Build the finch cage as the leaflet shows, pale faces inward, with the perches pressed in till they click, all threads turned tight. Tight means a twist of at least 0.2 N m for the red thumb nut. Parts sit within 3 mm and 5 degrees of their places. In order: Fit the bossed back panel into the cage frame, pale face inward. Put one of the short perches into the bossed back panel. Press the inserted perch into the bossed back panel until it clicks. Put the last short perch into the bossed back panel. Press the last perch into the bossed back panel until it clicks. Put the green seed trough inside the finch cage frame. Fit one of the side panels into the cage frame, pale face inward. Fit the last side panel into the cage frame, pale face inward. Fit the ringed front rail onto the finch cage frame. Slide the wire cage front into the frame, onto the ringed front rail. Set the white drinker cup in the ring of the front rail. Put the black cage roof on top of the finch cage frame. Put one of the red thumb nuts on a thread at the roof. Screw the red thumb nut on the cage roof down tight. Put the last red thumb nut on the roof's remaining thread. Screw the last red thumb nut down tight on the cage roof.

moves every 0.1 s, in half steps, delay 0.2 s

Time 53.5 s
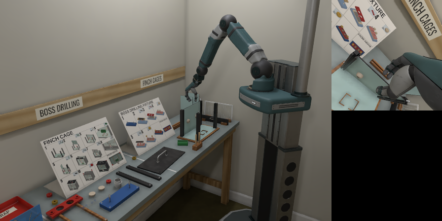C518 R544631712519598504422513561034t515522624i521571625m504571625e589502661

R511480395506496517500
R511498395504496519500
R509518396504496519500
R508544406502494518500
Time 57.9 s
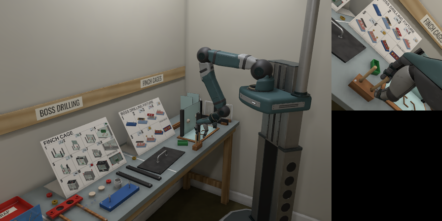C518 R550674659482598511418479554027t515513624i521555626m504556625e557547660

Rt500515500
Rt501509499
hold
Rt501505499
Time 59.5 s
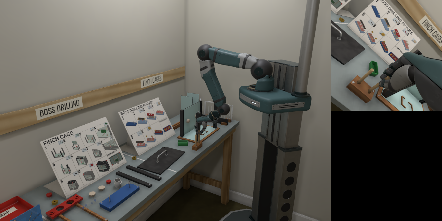C518 R550669659483598511418480554001t515539624i521555625m505556627e558541659

R538484502452532459500
R543490512452542461500
R548494525457552469500
R550498545468562483500
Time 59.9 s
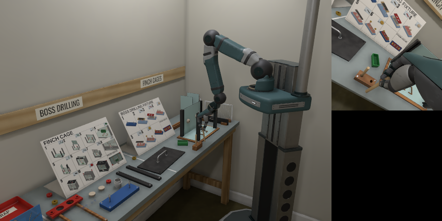C518 R557663658505599485427513567001t515539624i521555625m505556627e567520657

R550500559479570494500
R549502571489572505500
R549506575497574512500
R549508575500574516500
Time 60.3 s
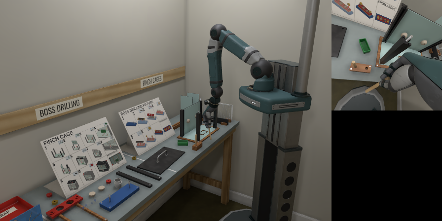C518 R567662665505591458465540584001t515539624i521555625m505556627e577515664

R545506573504572519500
R541506571506572521500
R535508568506572525500
R528510563507570527500
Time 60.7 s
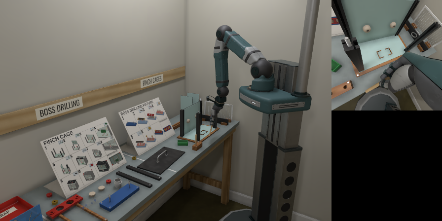C518 R575663680473589463509540591001t515539624i521555625m505556627e588517675

R522512557509568531500
R517514552510566535500
R511514549510564537500
R507514549510562541500
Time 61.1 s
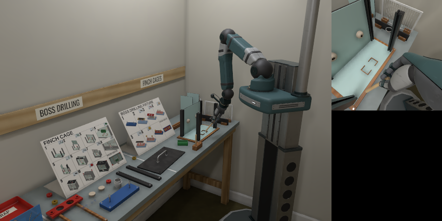C518 R579665694443581489546542578001t515539624i521555625m505556627e594523682

R503516549509560545500
R503518547507560547500
R503518547505558551500
R501518546505554553500
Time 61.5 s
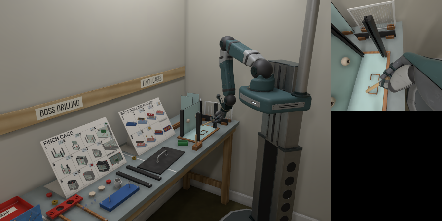C518 R579667706424560525562554556001t515539624i521555625m505556627e595535688

R499518546505550553500
R498516540503542549500
R499512530502532538500
R500506516502516522500
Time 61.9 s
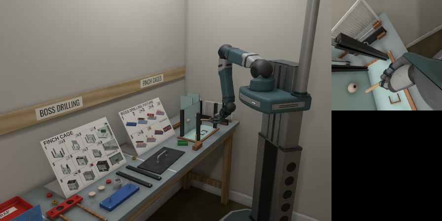C518 R579670717424530557555576534001t515539624i521555625m505556627e594548691

R501502506
R502500502500500500500
hold
R500498502500498498500
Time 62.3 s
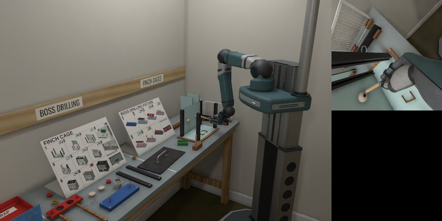C518 R579671721429515568545585528001t515539624i521555625m505556627e594553692

R495490506503492488500
R491482511506484481500
R489488513506486484500
R489498513503492492500
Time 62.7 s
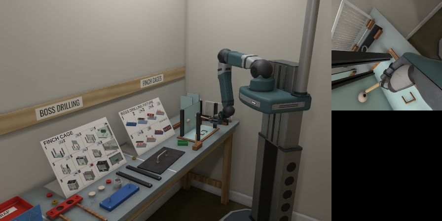C518 R578670722428517567547583530001t515539624i521555625m505556627e594552692

R489504511
R491506507498498500500
R494508503
R494506503
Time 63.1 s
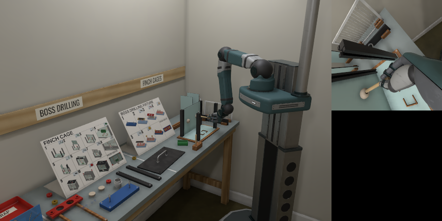C518 R576669725424521562551579535001t515539624i521555625m505556627e594550691

R493504505
R493502505
R494500503498500502500
R496498504
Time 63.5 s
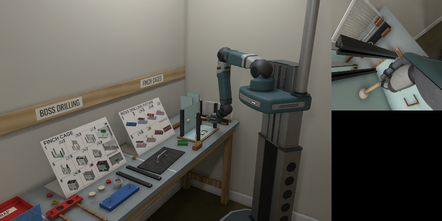C518 R575670725424521562551579535001t515539624i521555625m505556627e593551691

hold
hold
hold
Rt501483500i500511500m500513500
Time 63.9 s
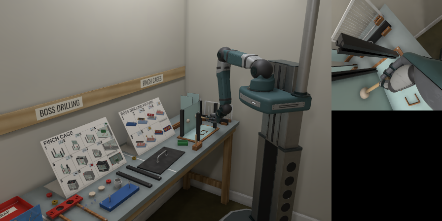C518 R574670726424521562550580534001t515539624i521555625m505556627e593550691

Rt505472501i499511500m501514501
Rt507466500i498514501m501521504
Rt501473499i499519502m500524504
Rt496487499i501520501m499525502
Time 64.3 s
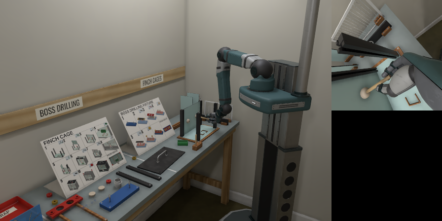C518 R574670726424521562550579534030t518520625i520564625m505567627e593550691

Rt495496500i501519500m499525500
Rt497501500i501515499m499523497
Ri501509499m500520495
Rm500517494
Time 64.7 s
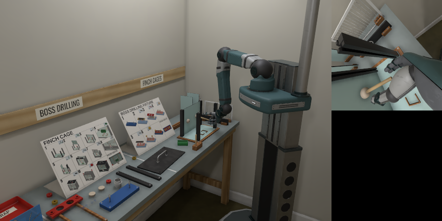C518 R574670726424521562550579534076t516502625i520587626m505599631e593550691

Rm500514494
hold
Rm500505497
R496502502498500502500
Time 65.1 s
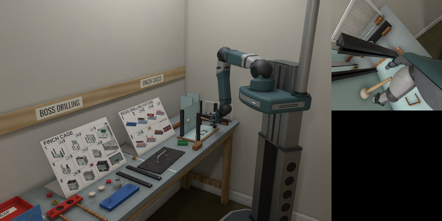C518 R574670726424521562550579534089t515503624i521593626m504620624e593550691

R483506512495504508500
R467512527491508513500
R458518534488512517500
R458518534488512517500
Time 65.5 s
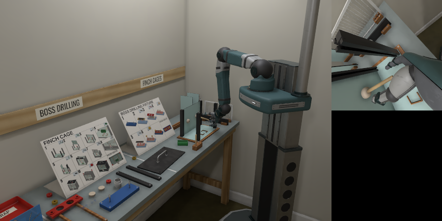C518 R571671728425520563548582531090t515503625i521593626m504624622e592550691

R465512527491508513500
R474506519493506507500
R483502512496502504500
R487498509498500502500
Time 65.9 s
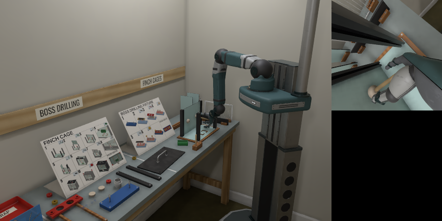C518 R563674735427517567540589521090t515503625i521593626m504624622e588553689

R494494503
R498490504
R500492504
hold
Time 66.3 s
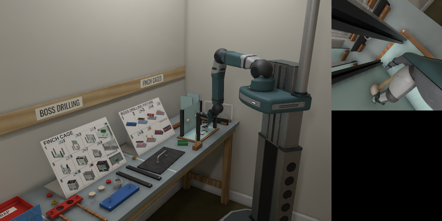C518 R561674736428517567540590520090t515503624i521593626m504624622e588552689

hold
Rm500511495
Rm500520488
Rm500519487
Rm500520484
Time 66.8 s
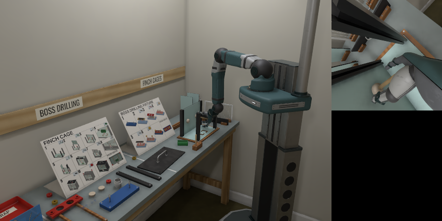C518 R561673736428517567540590520092t515503624i521593626m504626621e588551689

Rm498520484
Rm496520483
Rm494519483
Rm492519482
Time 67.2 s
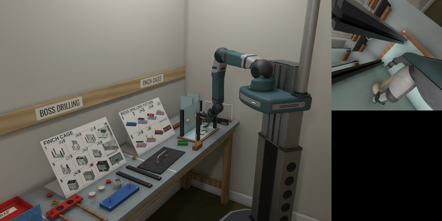C518 R561672736427517567539590521096t515503625i521593626m506636615e588551689

Rm490519482
Rm489519482
Rm489519482
R498508502
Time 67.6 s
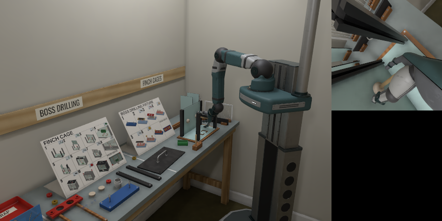C518 R561672736427516567539589521096t515503624i521593626m505637614e588551689

Rm492519482
R494508499m494519482
R490508501m496519482
R488508501496500502500m497519482
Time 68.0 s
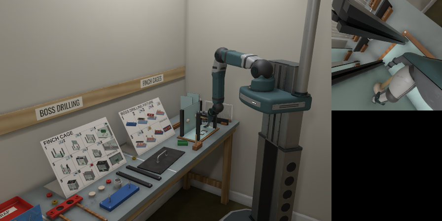C518 R562672736427516567540589522096t515503624i521593626m503637614e588551689

R486508503m497519482
R487508505m495519482
Rm492519482
Rm489518482
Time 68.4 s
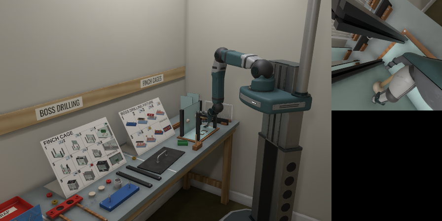C518 R561672736427516566539589521096t515503624i521593626m507638613e587551688

Rm486518482
Rm484518482
Rm482517481
Rm482517481
R485510507
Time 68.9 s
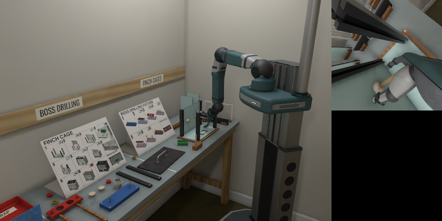C518 R561671736427516566539589522096t515503624i521593626m505639613e587550688

R483510506
R479510508m486517481
R477512508m488518482
R477510508496502504500m490518482
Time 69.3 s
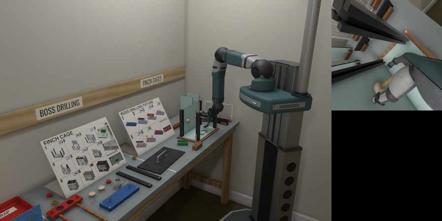C518 R561671736427516566540589522096t515503624i521593626m503639612e588550689

Rm491518482
Rm493518482
Rm494518482
Rt500504500i500497500m496507495
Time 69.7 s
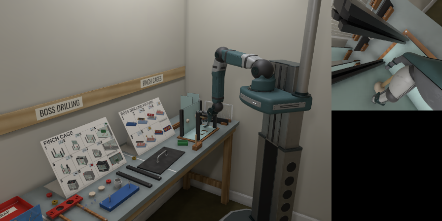C518 R561671737427517566540589521096t515503624i521593626m503639612e588550689

R485510505t500505500i500496500m500456514
R494508501i500496500m499455514
R500502498500502502500i500496500
R511496491i500496500m500485501
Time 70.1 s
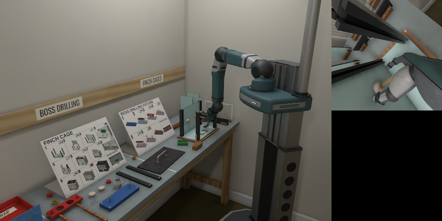C518 R561672736427518566540589520091t515506624i521591626m504632616e587550688

R519494490502502500500t500501500i499500500m500493500
R521498488502500498500i500498500m500492500
R532500479504500496500m500494500
R545500468507500495500m500496500
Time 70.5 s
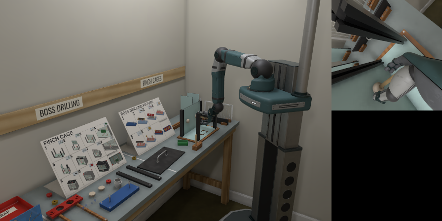C518 R562671735428517567540590520067t515508624i521587626m504592625e588550689

R552500463509500495500
R548500467509500495500
R530500479
R513500491
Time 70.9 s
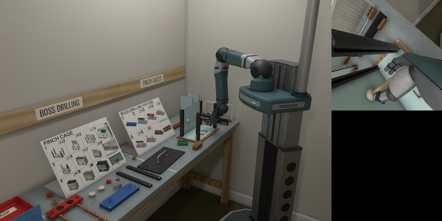C518 R571671729428516568543587524062t515508624i521586626m504586625e591551690

hold
hold
R508496481498488484500t500503500i500497500m500496500
R516492457495476467500t500511500i500488500m500488500
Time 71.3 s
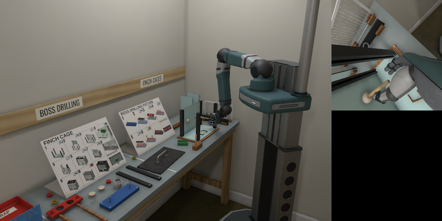C518 R575671727428516568544586526062t515508624i521586626m504586625e593552691

R525486436491464455500t500511500m500488500
R528484426489456449500t500506500i500493500m500493500
R526484422487450448500t500510498i500493499m500497499
R520484422485444450500t500502500i500497500m500497500
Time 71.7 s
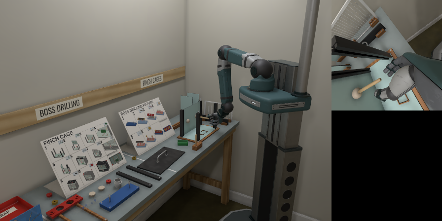C518 R578670718424533556556577531045t515516625i521576626m504576625e594545691

R510484421487440454500i500499500m500499500
R498486421488438461500t501513498i500490498m500494499
R484488424490434465500t499500500i500499500m501500500
R471486427491430469500t500499500i500502500m500500501
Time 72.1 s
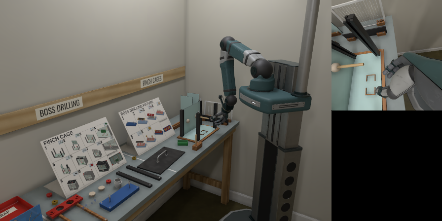C518 R582668701427565521565558549036t515521624i521572625m504572625e596532687

R459486425495428473500m500502501
R452486423496428478500
R447488424498428480500
R445488424498426482500
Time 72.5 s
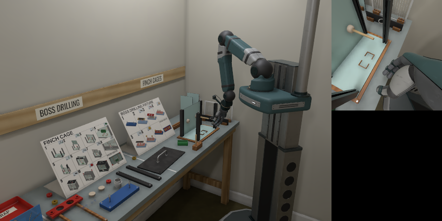C518 R578666683443581484546548575033t515523624i521571625m504572626e590524681

R443488424500426484500
R443488424501426486500
R443492432509426491500
R442494442516426498500
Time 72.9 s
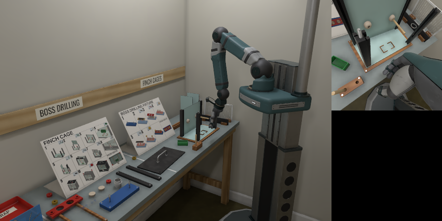C518 R569664667471587459507544589034t515523624i521571625m504572626e579518669

R443496452523430506500
R446498462531434513500
R451500473536438520500
R452502481542444524500
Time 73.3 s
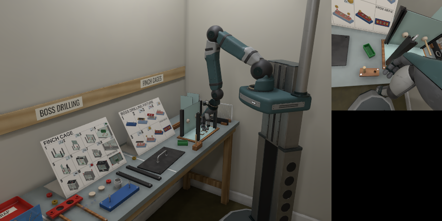C518 R559662655496592461461534585034t515523624i521571625m504572626e569517657

R453504483546446527500
R457504486546450525500
R465504488542458520500
R473506491532470517500
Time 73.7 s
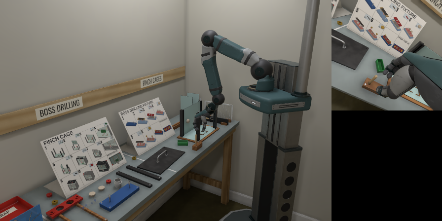C518 R549663652493599488424502565034t515523624i521571625m504572626e561524652

R484504494519484510500
hold
hold
hold
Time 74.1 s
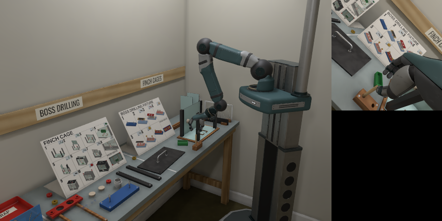C518 R543664651482598509412480543034t515523624i521571625m504572626e555534649

Rt500491500i500489501m500487500
R500500498500500500500m500487501
Rt500492500i500489500m500487499
R500500500i500492499m500493499
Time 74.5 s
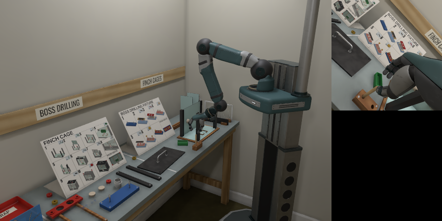C518 R543664651482598509412479543033t515521624i521569626m504569626e555534649

hold
hold
hold
hold
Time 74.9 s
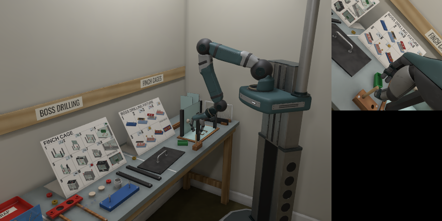C518 R543664651482598509412479543028t515513624i521557625m504556625e555534649

hold
R502518500
R502536500
R502540500
R500536500500500502500
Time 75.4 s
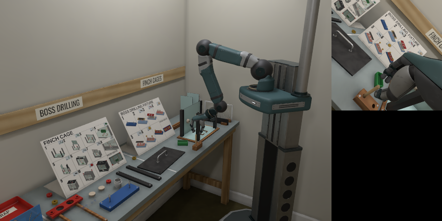C518 R543666651482598509412479543028t515513624i521556625m504556625e554535649

R506528499
R511522495
R506512497500500500500
hold
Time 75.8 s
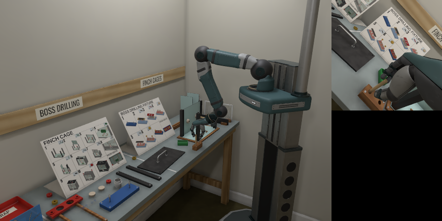C518 R544673651481598509412479543028t515513624i521556625m504556625e552544651

R500500500
hold
Rt500514500
Rt499520501
Rt499520501
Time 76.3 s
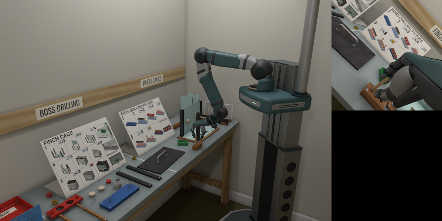C518 R544674650481598509412479543027t515514624i521556625m504556625e552546651

Rt500516500
hold
hold
Rt501504499i500499500
